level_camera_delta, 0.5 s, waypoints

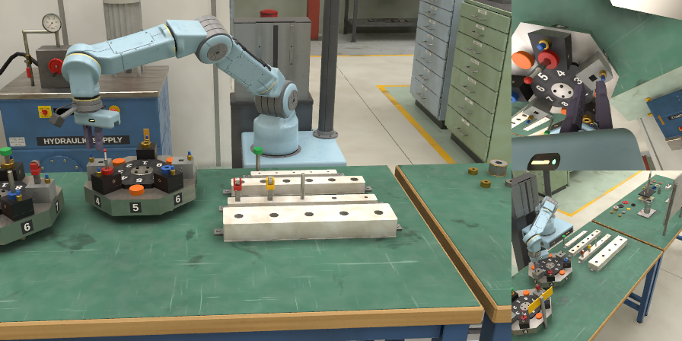R -404 498 1302, -1 100 -1, -93 0 36, 17. Base. Camera 655, 0 40 92, 100 0 0

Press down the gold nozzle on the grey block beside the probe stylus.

R497506504502500499500 B500500500
